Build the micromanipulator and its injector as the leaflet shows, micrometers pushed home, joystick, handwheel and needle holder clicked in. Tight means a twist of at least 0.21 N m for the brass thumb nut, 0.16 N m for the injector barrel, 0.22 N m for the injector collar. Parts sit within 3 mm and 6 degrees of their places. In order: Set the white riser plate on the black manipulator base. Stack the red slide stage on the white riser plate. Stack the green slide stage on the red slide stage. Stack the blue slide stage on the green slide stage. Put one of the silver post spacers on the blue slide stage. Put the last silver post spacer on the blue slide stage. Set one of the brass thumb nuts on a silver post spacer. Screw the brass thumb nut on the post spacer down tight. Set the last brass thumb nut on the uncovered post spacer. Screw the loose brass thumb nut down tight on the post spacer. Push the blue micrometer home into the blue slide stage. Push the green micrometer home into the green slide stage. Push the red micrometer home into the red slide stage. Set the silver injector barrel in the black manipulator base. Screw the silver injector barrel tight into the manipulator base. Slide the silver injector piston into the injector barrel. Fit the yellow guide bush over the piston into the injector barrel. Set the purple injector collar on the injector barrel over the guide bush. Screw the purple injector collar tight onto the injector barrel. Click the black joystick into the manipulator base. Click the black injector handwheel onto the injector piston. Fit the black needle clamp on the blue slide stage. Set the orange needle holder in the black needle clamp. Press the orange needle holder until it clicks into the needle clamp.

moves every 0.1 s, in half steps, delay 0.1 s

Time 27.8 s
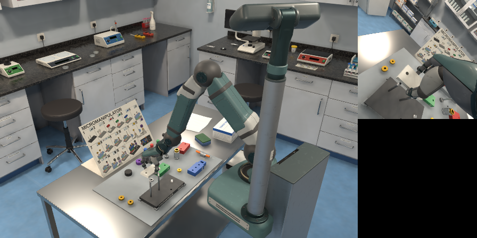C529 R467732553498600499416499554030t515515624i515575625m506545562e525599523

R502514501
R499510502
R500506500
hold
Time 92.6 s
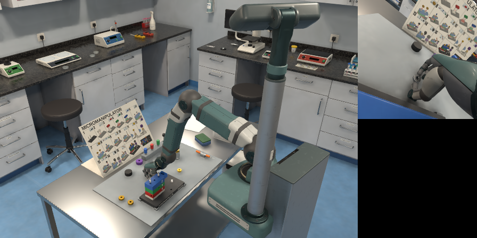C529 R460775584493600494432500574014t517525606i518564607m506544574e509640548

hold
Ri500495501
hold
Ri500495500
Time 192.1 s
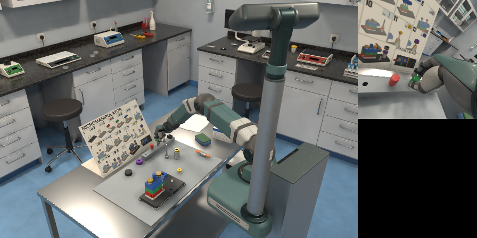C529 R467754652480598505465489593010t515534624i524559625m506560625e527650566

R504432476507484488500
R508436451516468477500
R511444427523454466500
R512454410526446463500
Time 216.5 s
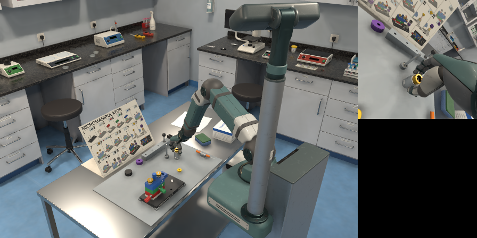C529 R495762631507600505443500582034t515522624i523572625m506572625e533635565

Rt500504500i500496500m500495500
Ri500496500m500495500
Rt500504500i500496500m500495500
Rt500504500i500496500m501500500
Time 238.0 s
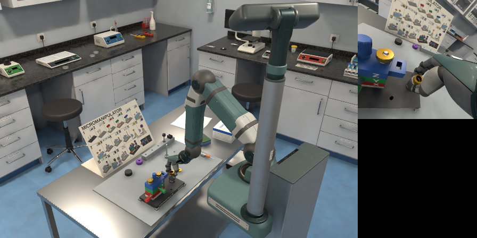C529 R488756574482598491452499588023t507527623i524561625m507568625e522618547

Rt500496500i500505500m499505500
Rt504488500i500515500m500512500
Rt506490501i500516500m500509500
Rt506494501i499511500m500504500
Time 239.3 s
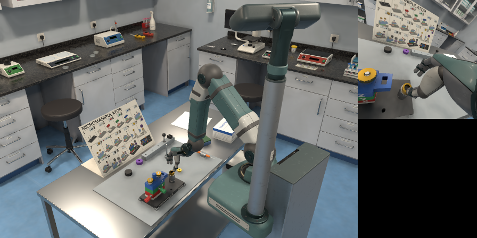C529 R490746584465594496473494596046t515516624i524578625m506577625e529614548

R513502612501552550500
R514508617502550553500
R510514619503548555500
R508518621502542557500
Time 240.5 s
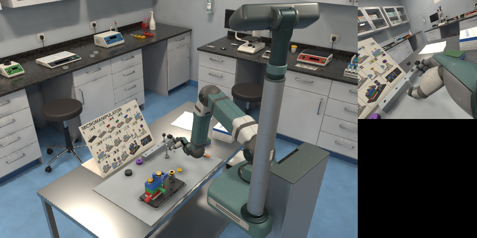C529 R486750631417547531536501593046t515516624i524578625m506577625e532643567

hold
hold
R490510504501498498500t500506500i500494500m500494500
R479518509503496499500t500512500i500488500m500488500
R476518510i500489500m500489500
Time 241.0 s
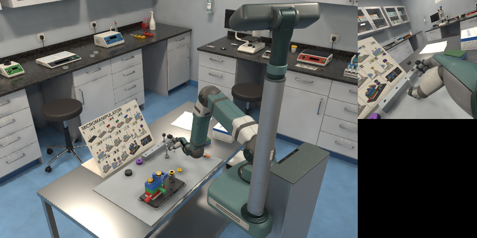C529 R483753632417547531534499594031t515524624i524570625m506569626e531646567

R480512507t500504499i499499500m500498499
Rt501514497i499494499m500494498
R497502501500500500500t500502500i500498500m500497500
Rt501512497i499492498m500492498
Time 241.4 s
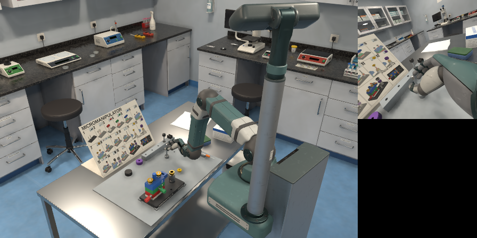C529 R482754632417547530534499594017t516533623i524565625m506564625e530648567

Rt499496502i500500501m500501501
Rt500505499i500498500m500498499
Rt499493502i501502501m500504501
hold
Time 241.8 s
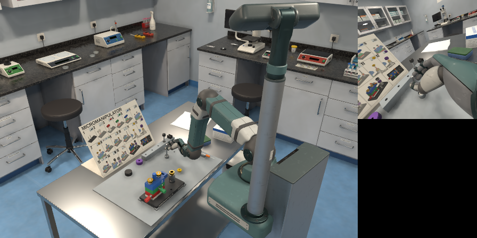C529 R482754632417547530534499594013t515534623i524563625m506562624e530648567

hold
hold
Rt500505500i500496500m500496500
hold
Rt500506500i500495500m500496500
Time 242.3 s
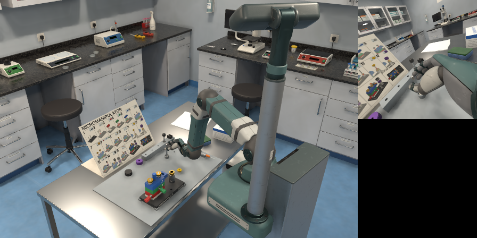C529 R482754632417547530534499594017t515531624i524562625m506563625e530648567

Rt500505500i500495500m500496500
Rt500504500i500495500m500496500
Rt500504500i500495500m500496500
Rm500496500
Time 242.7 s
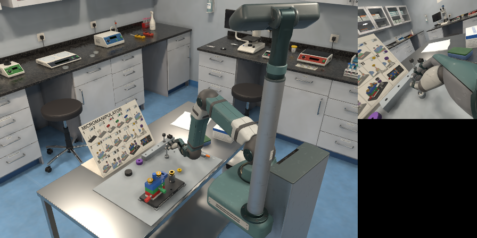C529 R482754632417547530534499594006t515537625i524557626m506558625e530648567

Rt500499500i499500500m500496501
Rm500496500
Rt500504499i499497499m500500499
Rt501510497i500495498m500499498
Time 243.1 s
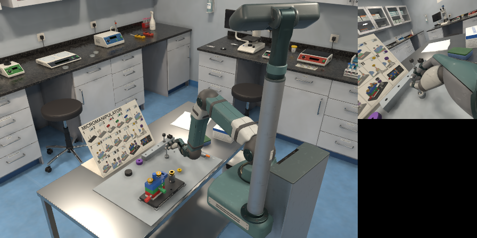C529 R482754632417547530534499594005t515535625i523556626m506555625e530648567

Rt501511497i500495499
R500496500m500498499
R501478498i498494498
R503456493i498493497m500497499
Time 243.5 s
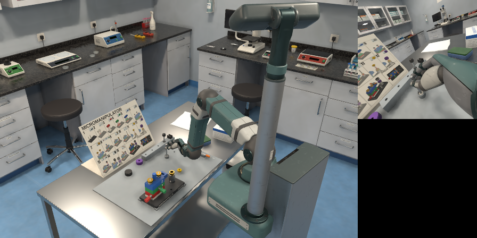C529 R482753632417547530534499594002t515539624i525556626m506555625e530646567

R507442464499496497500
R510440430498494495500
R512442399496490494500
R515446383496488494500t503510497
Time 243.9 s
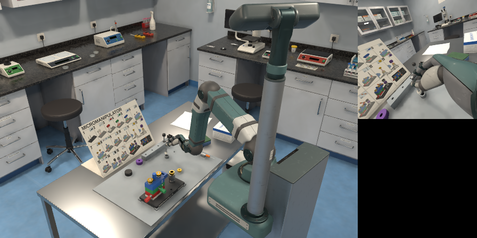C529 R484742623417549527531500595002t514539624i524555625m507555625e530631561

R514450374497486492500i498494498m499496498
R515454372497486492500
R514458369496484494500
R513464371496484494500
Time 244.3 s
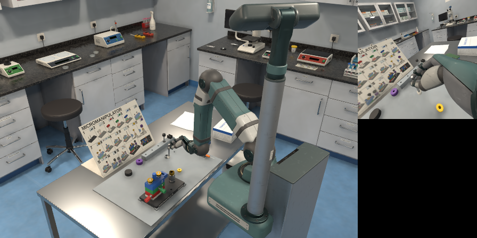C529 R488731594418555517521501598001t514539624i523556626m506555625e530617552

R512480385499484493500
R508496408498486495500
R502508444497490497500
R497512477
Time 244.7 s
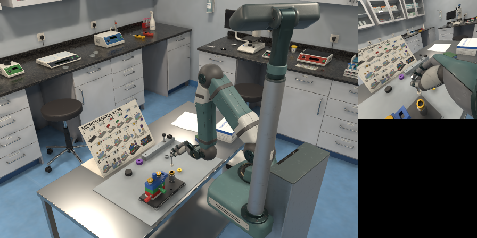C529 R491728576419558510513501599001t514539624i523556626m506555625e528612546

R496512494500498500500
R498508499
R498506499
hold
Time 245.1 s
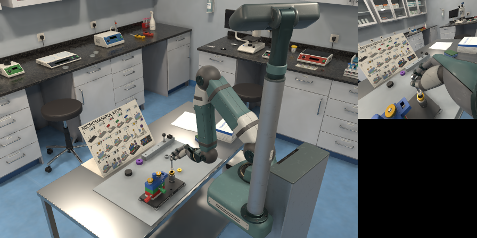C529 R490731574419558509512501599001t514539624i523556626m506555625e526614547

hold
Ri499492497
hold
hold
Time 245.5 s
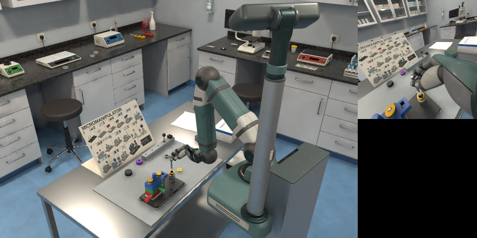C529 R490731574419558509511501599001t514539624i524555626m506555625e526615547

R504506500495504502500
R506510500490506504500
hold
R502502501497502501500
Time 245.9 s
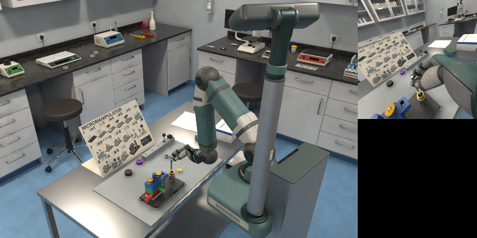C529 R491732574418557508514506599001t514539624i524555625m506555625e526615547

hold
hold
hold
R499500502496500494500t504510496
R498498504491498490500
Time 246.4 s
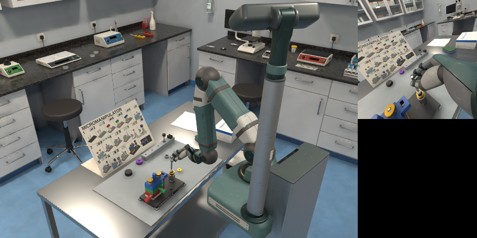C529 R491732574419558508514507599001t514539624i524555625m506555625e526614547

R499498502492500492500
R500498500497500497500
hold
hold
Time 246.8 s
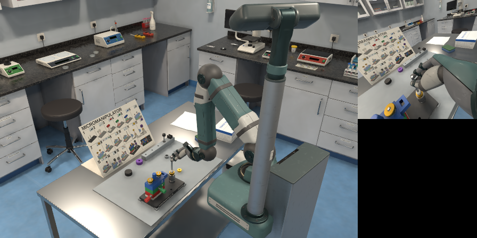C529 R491732575421561505514510598001t515539624i524555625m506555625e528612545

R500502500503498499500
R500506500
R500512500
R500514500
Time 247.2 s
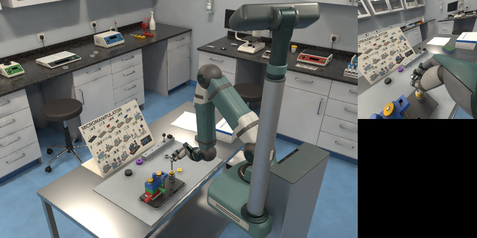C529 R491733575421562506514509599001t515539624i524555625m506555625e527613546

hold
R500502500
hold
Rt504510498i498491497
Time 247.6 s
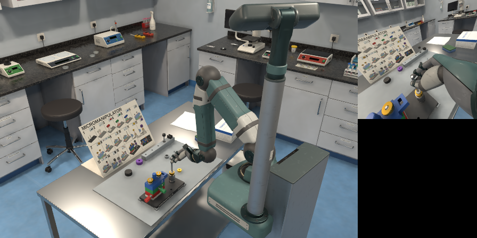C529 R491735574421562505514509599001t515539624i524555625m506555625e526614547

R500502500
R500514500
R500528500
R502540501
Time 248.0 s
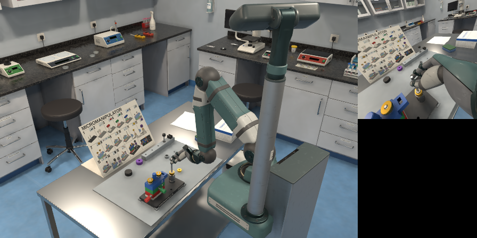C529 R491739574421562505514509599001t515538625i525554626m506555624e525617548

R502544501501500498500
R502536501
R501526498
R500514500
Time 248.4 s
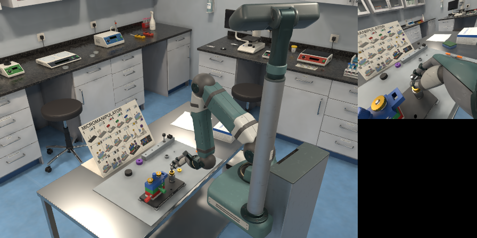C529 R491745574422562505513508599001t515538625i525554626m506554624e522625552

hold
hold
hold
Rt501506498i498496498m500499499
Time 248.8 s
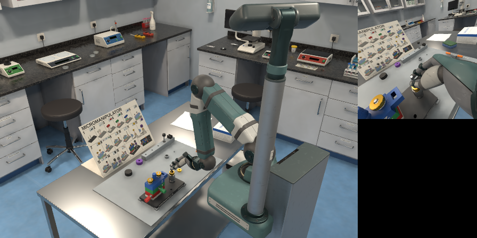C529 R491745575422562506513508599001t516538625i525555626m506554624e522626552

Rt499500500i500499500m500500501
Rt500498500i500502500m500502500
R501502498500500500500t500496500i500504500m500504500
Rt500489499i501511500m500511500
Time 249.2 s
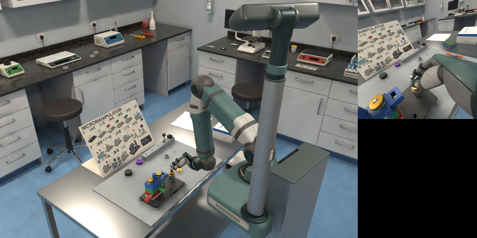C529 R491746574422562505513508599006t516536625i525557626m506556624e522626552

Rt500482499i500518499m500517501
Rt499486500i499514500
hold
Rt500498500i499502500
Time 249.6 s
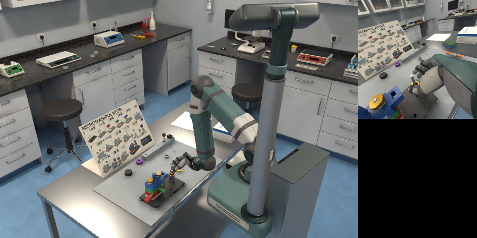C529 R491746574422562505513508599038t515520625i524573626m506573625e522626552

hold
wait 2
R500482500
R499452502
R502438510505494489500
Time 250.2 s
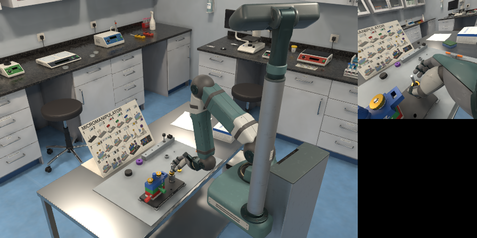C529 R491741575422562505513508599038t515520624i524574625m506573625e523621550

R506446526511484468500
R507470544517474451500
R509500556518466442500
R511526561518462442500
